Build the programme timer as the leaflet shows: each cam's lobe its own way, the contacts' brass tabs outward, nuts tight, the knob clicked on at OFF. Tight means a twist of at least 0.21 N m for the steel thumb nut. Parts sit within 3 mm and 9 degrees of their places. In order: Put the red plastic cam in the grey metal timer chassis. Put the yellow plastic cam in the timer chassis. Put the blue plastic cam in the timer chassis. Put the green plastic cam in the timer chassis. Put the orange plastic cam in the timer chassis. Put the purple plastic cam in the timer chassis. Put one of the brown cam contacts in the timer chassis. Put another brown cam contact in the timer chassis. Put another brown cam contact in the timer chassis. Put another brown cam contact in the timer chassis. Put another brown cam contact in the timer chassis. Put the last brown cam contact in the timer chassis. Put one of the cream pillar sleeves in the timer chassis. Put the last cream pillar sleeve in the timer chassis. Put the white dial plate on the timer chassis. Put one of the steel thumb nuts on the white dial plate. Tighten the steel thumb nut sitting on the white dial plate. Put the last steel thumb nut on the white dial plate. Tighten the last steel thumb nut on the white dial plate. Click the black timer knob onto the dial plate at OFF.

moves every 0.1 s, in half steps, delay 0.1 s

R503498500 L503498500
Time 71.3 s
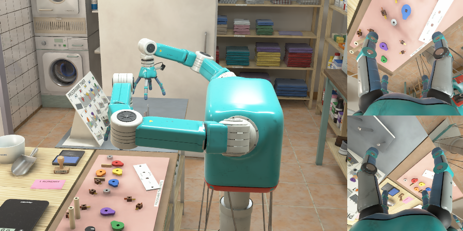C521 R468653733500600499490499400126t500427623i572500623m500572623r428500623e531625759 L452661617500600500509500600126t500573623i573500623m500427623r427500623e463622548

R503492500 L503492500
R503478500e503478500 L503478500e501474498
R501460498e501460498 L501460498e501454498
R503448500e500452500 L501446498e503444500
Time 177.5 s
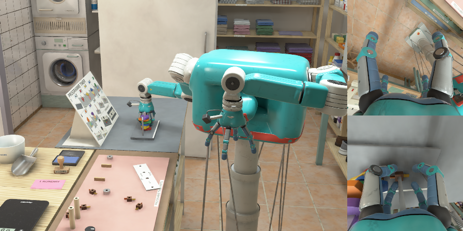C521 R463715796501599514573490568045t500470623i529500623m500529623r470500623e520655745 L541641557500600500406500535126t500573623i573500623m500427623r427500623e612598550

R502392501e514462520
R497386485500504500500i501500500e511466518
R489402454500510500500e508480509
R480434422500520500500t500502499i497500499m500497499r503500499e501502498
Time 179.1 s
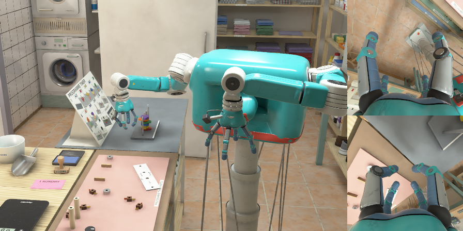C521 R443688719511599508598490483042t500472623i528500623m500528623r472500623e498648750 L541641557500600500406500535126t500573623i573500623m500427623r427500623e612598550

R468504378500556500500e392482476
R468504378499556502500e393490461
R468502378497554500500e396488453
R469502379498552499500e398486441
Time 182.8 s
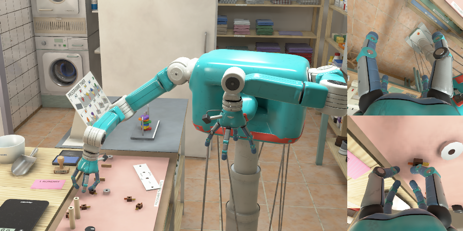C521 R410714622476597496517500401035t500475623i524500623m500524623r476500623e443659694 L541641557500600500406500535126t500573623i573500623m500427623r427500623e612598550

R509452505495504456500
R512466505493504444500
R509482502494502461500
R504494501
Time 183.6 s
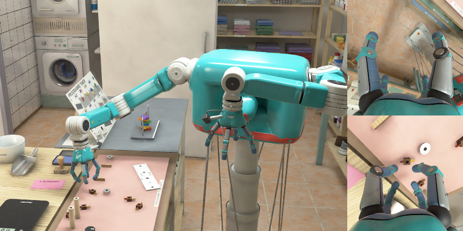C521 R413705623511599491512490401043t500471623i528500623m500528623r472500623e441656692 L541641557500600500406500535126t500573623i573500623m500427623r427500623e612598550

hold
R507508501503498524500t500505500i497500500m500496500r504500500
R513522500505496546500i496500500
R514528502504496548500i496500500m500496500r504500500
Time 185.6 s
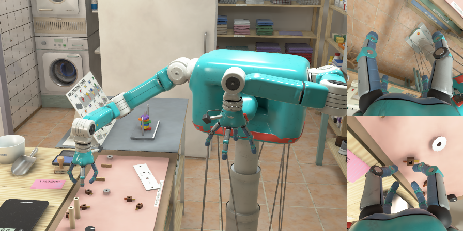C521 R410707622493600494515495401043t500472623i530500624m500528623r472500623e440655692 L541641557500600500406500535126t500573623i573500623m500427623r427500623e612598550

R497494500497500485500
hold
hold
hold
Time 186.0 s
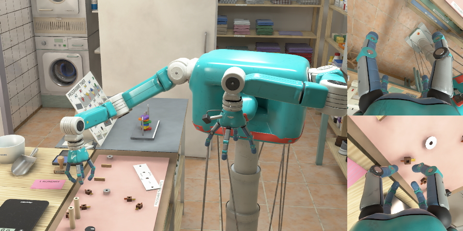C521 R409705622511599491513490401043t500472623i528500623m500528623r472500623e439654689 L541641557500600500406500535126t500573623i573500623m500427623r427500623e612598550

hold
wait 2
R526506501
R545518499
R539536497
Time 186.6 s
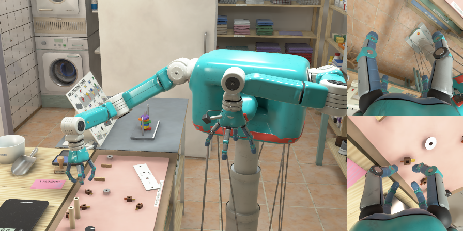C521 R409705622511599491513490401043t500472623i528500623m500528623r472500623e440655690 L541641557500600500406500535126t500573623i573500623m500427623r427500623e612598550

R525550495
R512546495
R505530497
R503512500
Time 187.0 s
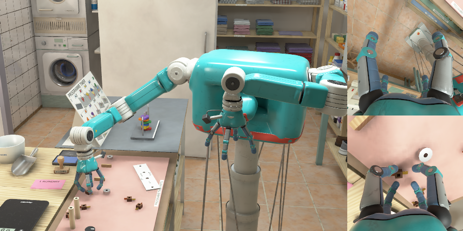C521 R417715621511599492513490401043t500472623i528500623m500528623r472500623e443660690 L541641557500600500406500535126t500573623i573500623m500427623r427500623e612598550

R502502501t500504500i495500500m500496500r504500500
Rt500511500i494500500m500490500r510500500
Rt500510500i494500500m500490500r510500500
Rt500505500i494500500m500495500r505500500
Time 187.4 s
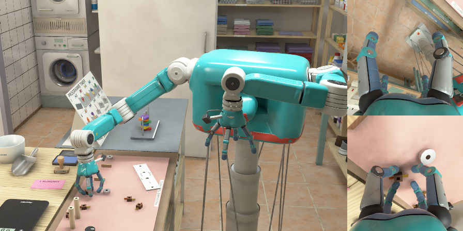C521 R417717621511599492513490401036t500476623i525500624m500525623r475500623e444661690 L541641557500600500406500535126t500573623i573500623m500427623r427500623e612598550

Ri498500499
Rt500504498i494500497m500496498r506500497
Ri494500497m500494497r507500497
Rt500506498i494500498r508500497
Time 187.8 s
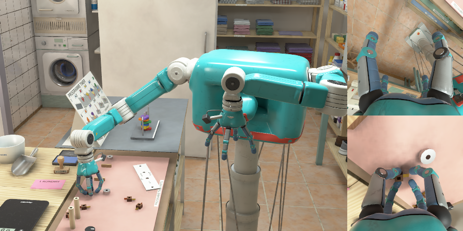C521 R417717621511599492513490401026t500480623i520500623m500519623r479500623e444661690 L541641557500600500406500535126t500573623i573500623m500427623r427500623e612598550

R502494501t500505498r507500498
R502486501
R500474503
R502458504500498500500
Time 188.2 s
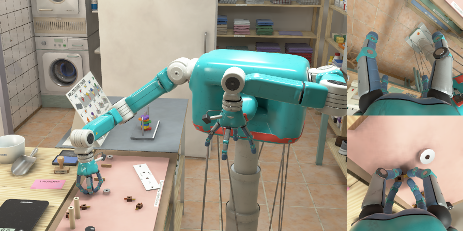C521 R417717621511599492513490401019t500482623i514500621m500514620r480500623e443660690 L541641557500600500406500535126t500573623i573500623m500427623r427500623e612598550

R504444511500494500500
R508424536500484500500e490472536
R517410567500474500500
R524420595500466500500
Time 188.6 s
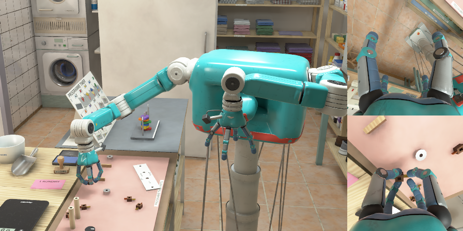C521 R418705624511599492518490402019t500482623i514500621m500514620r480500623e441656695 L541641557500600500406500535126t500573623i573500623m500427623r427500623e612598550

R530440613501462498500
R535458622501458498500e532460607
R535472625501456498500e547466606
R535482628501454498500e559468603
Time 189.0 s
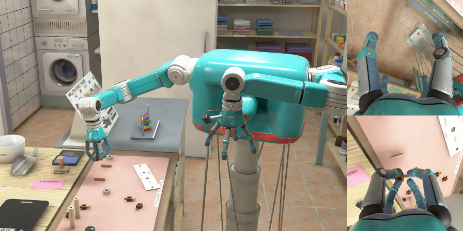C521 R424691647513599495545490411019t500482623i514500621m500514620r480500623e444646716 L541641557500600500406500535126t500573623i573500623m500427623r427500623e612598550

R533488628500452500500
R534492629500450500500
R534494629503448500500
R535494628503448500500
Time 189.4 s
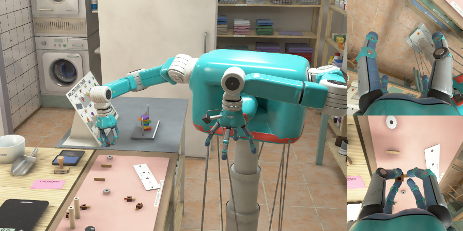C521 R431689675514599500573490433019t500482623i514500621m500514620r480500623e459638738 L541641557500600500406500535126t500573623i573500623m500427623r427500623e612598550

R534494626500446500500e603476564
R531492627500446500500e615498551
R533492628502446501500e618506538
R533494628503446500500e617508526
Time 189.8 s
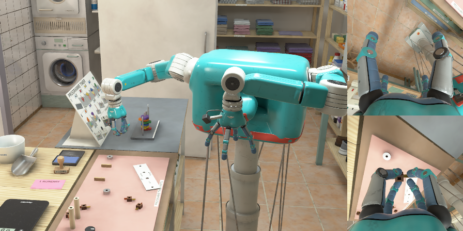C521 R439688703512599505594490466019t500482623i514500621m500514620r480500623e482633753 L541641557500600500406500535126t500573623i573500623m500427623r427500623e612598550

R534494626501446498500e614520511
R533494628501448498500e609528499
R533494628502448501500e600530488
R533494628502450501500e585526483
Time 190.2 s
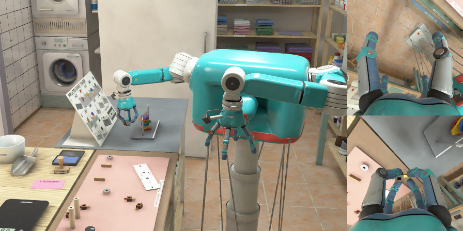C521 R446687731509599510599490505019t500482623i514500621m500514620r480500623e507637756 L541641557500600500406500535126t500573623i573500623m500427623r427500623e612598550

R534494629503452500500e568520482
R533494628503454500500e553514485
R533494628501458498500e539508488
R533494631501462498500e525502492
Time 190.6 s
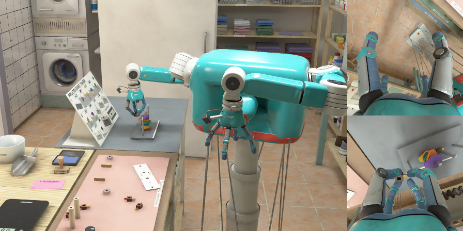C521 R453686760505599513592491539019t500482623i514500621m500514620r480500623e523642753 L541641557500600500406500535126t500573623i573500623m500427623r427500623e612598550

R531494627503464500500e514498496
R529500614503474500500e500506497
R523508596503484500500e485524493
R515518563e481528492
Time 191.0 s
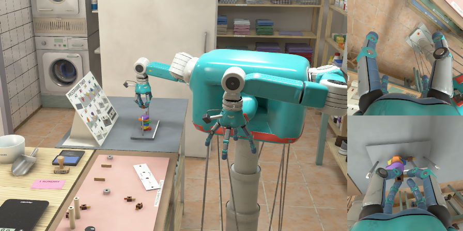C521 R461686787502599514580490560019t500482623i514500621m500514620r480500623e526642751 L542641558500600500406500535126t500573623i573500623m500427623r427500623e612598550

R508524533500498500500e487520494
R501516514e493510496
R499504504
R498500499
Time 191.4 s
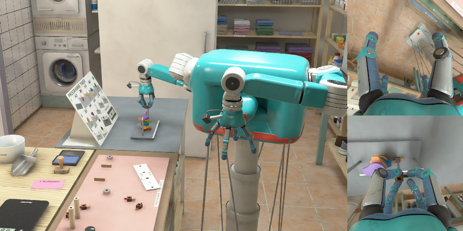C521 R463691796501599513578490562019t500482623i514500621m500514620r480500623e523647750 L541641558500600500406500535126t500573623i573500623m500427623r427500623e612598550

Rt500503499r508501497
hold
hold
hold
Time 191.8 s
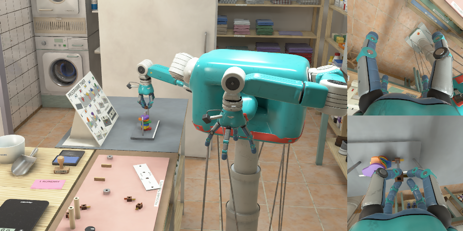C521 R463691796501599514578490562019t500481623i514500621m500514620r480500623e523647750 L541641557500600500406500535126t500573623i573500623m500427623r427500623e612598550

hold
R502504501498496499500
R502512501497494497500
R500512503
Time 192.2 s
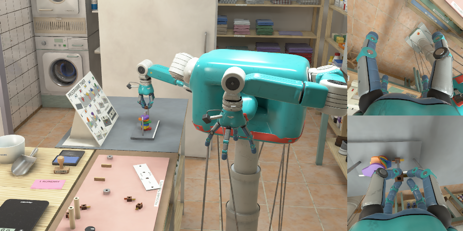C521 R463691796502599513577490563019t500481623i514500621m500514620r480500623e523647750 L541641557500600500406500535126t500573623i573500623m500427623r427500623e612598550

R499508502
R500506500
R500512500
R502528501
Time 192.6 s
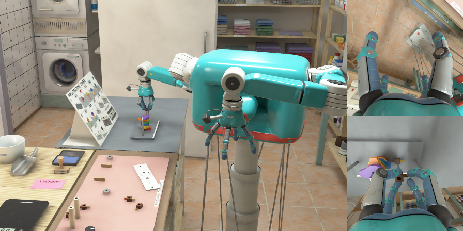C521 R463694796502599513576490564019t500481623i514500621m500514620r480500623e522647750 L541641557500600500406500535126t500573623i573500623m500427623r427500623e612598550

R500546500
R500562500e492528485
R500566500e489532482
R500550500
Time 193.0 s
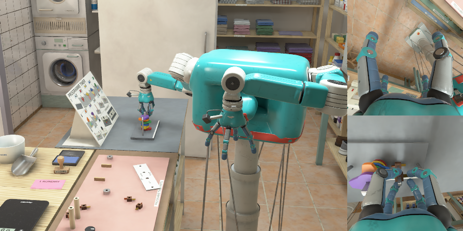C521 R463704796502599512576490564019t500481623i514500621m500514620r480500623e521651748 L541641558500600500406500535126t500573623i573500623m500427623r427500623e612598550

R500532500
R500514500
hold
hold
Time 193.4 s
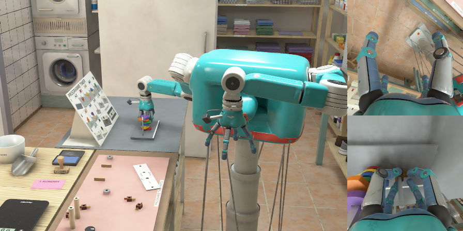C521 R463713796502599512576490564019t500481623i514500621m500514620r481500623e520654746 L541641557500600500406500535126t500573623i573500623m500427623r427500623e612598550

Rt500502499r503500498
Rt500501500r501500500
Rt500498500i502500500m500502500r498500500
Rt500497500i503500500m500503500r497500500
Rt500496500i505500501m500505501r496500500
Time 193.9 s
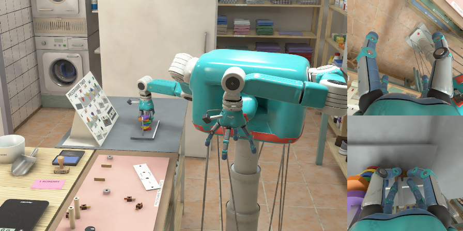C521 R463713796502599513576490564021t500480623i515500620m500515620r479500623e520654746 L541641557500600500406500535126t500573623i573500623m500427623r427500623e612598550

Rt500492500i510500501m500510501r492500500
Rt500491500i511500502m500511502r492500500
Rt500494500i510500502m500510502
Rm500507502r497500500
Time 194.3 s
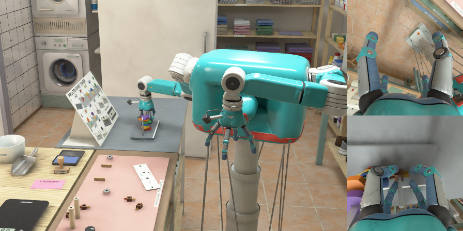C521 R463713796502599513576490564039t500471623i524500622m500524622r472500623e520654746 L541641557500600500406500535126t500573623i573500623m500427623r427500623e612598550

Ri504500501
R500482500
R500454500i502500500
R502420501m500501500e511474515
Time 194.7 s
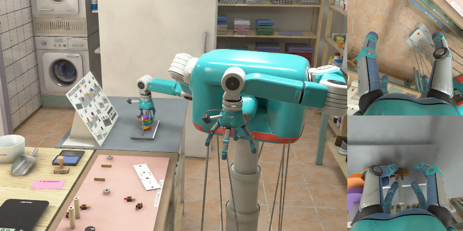C521 R463710796502599513576490564046t500470623i529500623m500529623r470500623e520654746 L541641558500600500406500535126t500573623i573500623m500427623r427500623e612598550

R500392500e512462520
R500392479498504499500e514466517
R495414441498508499500e519486503
R493446407499514502500t500503499i497500499m500496499r504500499e520510488
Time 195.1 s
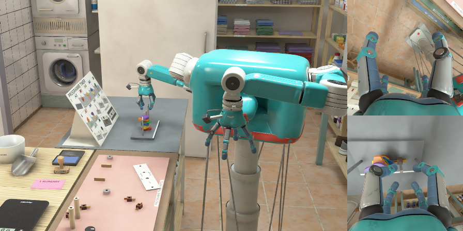C521 R463689793503599512577490563046t500470623i530500623m500530623r470500623e523647750 L541641558500600500406500535126t500573623i573500623m500427623r427500623e612598550

R488476385499518502500t500506498i493500498m500492498r508500498e513530479
R486496375498522499500t500502499i498500499m500497499r503500499e501544474
R482504374498524499500t500499501i500500501m500501501r499500501e488548471
R477506373500526500500r497500501e482532482
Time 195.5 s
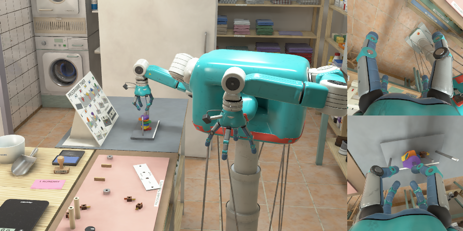C521 R460685768504599512585490551038t500474622i526500622m500525622r475500622e525652746 L541641557500600500406500535126t500573623i573500623m500427623r427500623e612598550

R473506374497526500500e477506502
R472506376497528500500e466490515
R468506378498530499500m500501500e449486520
R465504378498530499500e429488518
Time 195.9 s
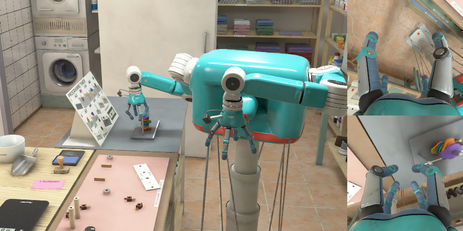C521 R454687740507599511594490533043t500472623i528500623m500528623r472500623e520655745 L542641557500600500406500535126t500573623i573500623m500427623r427500623e612598550

R462504378497530500500e416494512
R464504379499532502500e404498502
R464502379499534502500e394500491
R466502379498534499500e389500482
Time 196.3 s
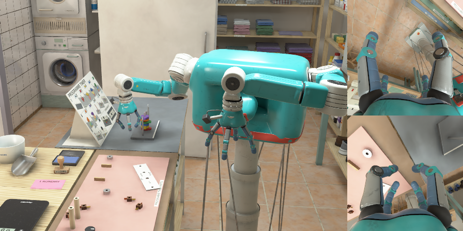C521 R446688713509599510599490511043t500472623i528500623m500528623r472500623e502654747 L541641557500600500406500535126t500573623i573500623m500427623r427500623e612598550

R471502377498532499500e383488476
R478502376498532499500e380472474
R483502375497532500500e378460464
R490502376500532500500e380454453
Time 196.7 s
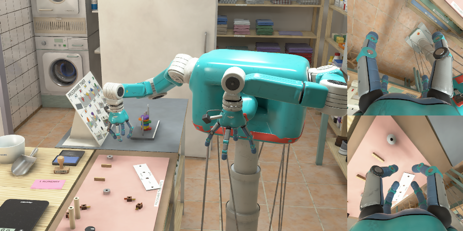C521 R440690686512599508599489488043t500472623i528500623m500528623r472500623e476651742 L541641557500600500406500535126t500573623i573500623m500427623r427500623e612598550

R499502375500532500500e382448438
R504500375498532499500e388442425
R512502376498532499500e405466411
R519502377497530500500
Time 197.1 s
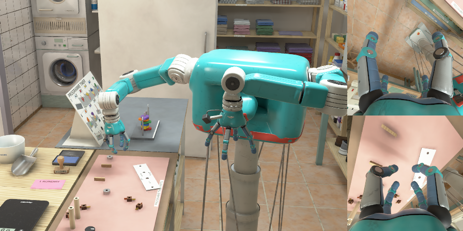C521 R440691658513599506593490465043t500472623i528500623m500528623r472500623e450640729 L541641557500600500406500535126t500573623i573500623m500427623r427500623e612598550

R527500376497528500500
R533500378500526500500
R540504379500524500500e470534382
R543514385497524500500e484534386
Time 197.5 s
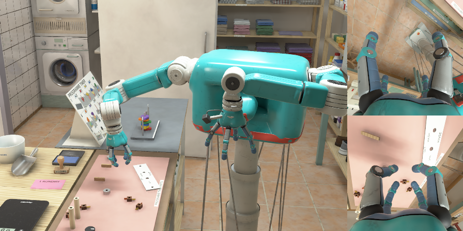C521 R446692631514599504584490447043t500472623i528500623m500528623r472500623e438644705 L541641557500600500406500535126t500573623i573500623m500427623r427500623e612598550

R543530395497522500500
R536544421498516499500
R522548456500512500500
R510538482
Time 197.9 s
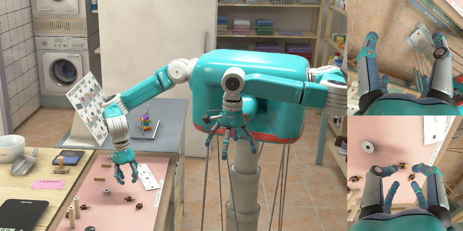C521 R454700611514599502576490436043t500472623i528500623m500528623r472500623e438653683 L541641557500600500406500535126t500573623i573500623m500427623r427500623e612598550

R503520497497502500500
hold
R500498503
hold
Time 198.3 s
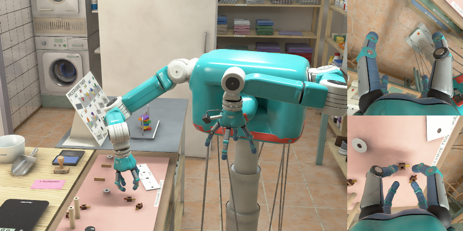C521 R455705610514599501574490434043t500472623i528500623m500528623r472500623e440657681 L541641557500600500406500535126t500573623i573500623m500427623r427500623e612598550

hold
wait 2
R509516502
R514534502500498500500
R514542502
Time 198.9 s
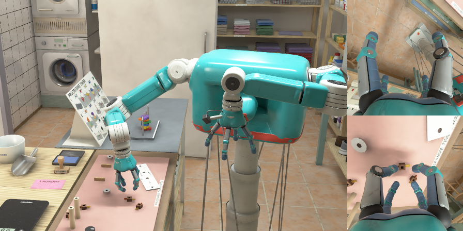C521 R455706610514599501574490434043t500472623i528500623m500528623r472500623e440657681 L541641557500600500406500535126t500573623i573500623m500427623r427500623e612598550

R511540502
R509532502
R506520502
R503510503
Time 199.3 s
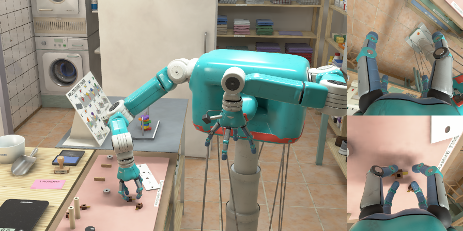C521 R458715610514599501575490435043t500472623i528500623m500528623r472500623e443661681 L541641557500600500406500535126t500573623i573500623m500427623r427500623e612598550

Rt500505500i496500500m500495500r504500500
Rt500506500i495500500m500494500r510500500
Rt500506500i495500500r507500500
Rt500506500i495500500m500494500r505500500
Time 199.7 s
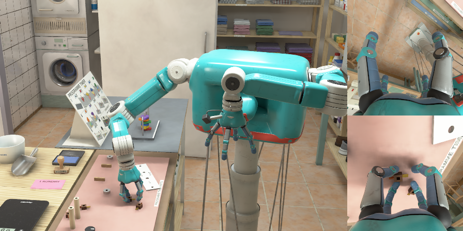C521 R458717610514599501575490435037t500475624i525500623m500525623r475500623e443662682 L541641557500600500406500535126t500573623i573500623m500427623r427500623e612598550

Rt500505500i495500500m500494500r504500500
Rt500501499i499500499m500498499r501500499
Rt500503498i495500498m500495497r507500497
Rt500504497i495500497m500495497r508500496
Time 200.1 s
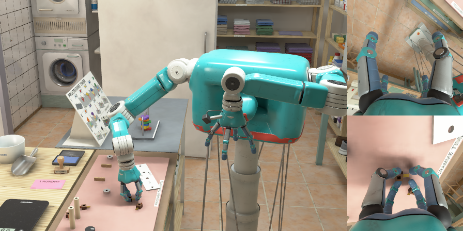C521 R458717610514599501575490435026t500480624i520500623m500519623r479500624e443662682 L541641557500600500406500535126t500573623i573500623m500427623r427500623e612598550

Rt500505498i494500498m500495498r507500497
Rr506500498
R500494500i498500500
R502486501
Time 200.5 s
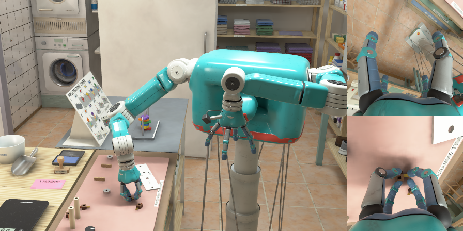C521 R458717610514599501575490435021t500480623i515500621m500515621r481500622e443662682 L541641557500600500406500535126t500573623i573500623m500427623r427500623e612598550

R500474500
R496456499500498500500
R489438501500494500500
R473416516500490500500
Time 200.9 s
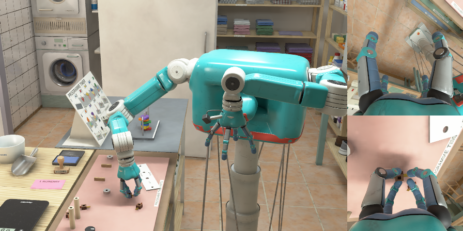C521 R458712610514599501575490435020t500480623i515500621m500514620r481500622e442660681 L541641557500600500406500535126t500573623i573500623m500427623r427500623e612598550

R458404540500484500500
R451420576501480498500
R453444604503476500500e485432598
R460466621502474501500e501432616
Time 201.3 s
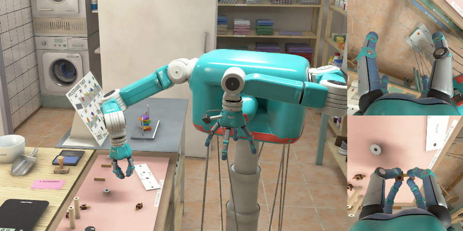C521 R449694618514599502582490444020t500480623i515500621m500514620r481500622e435648689 L541641557500600500406500535126t500573623i573500623m500427623r427500623e612598550

R466480626500474500500e515430621
R471488626501474498500e529436614
R476490624501472498500e544450611
R483494628500470500500e562470609
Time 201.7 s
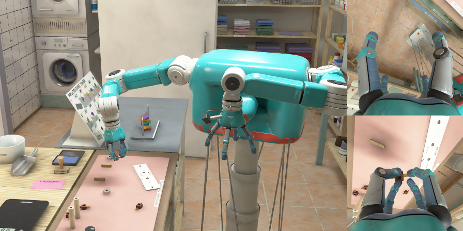C521 R441689645513599505592490461020t500480623i515500621m500514620r481500622e438633714 L541641557500600500406500535126t500573623i573500623m500427623r427500623e612598550

R490496631502470501500
R496494634502470501500
R500494632502468501500e602498593
R509494631502466501500e620522581
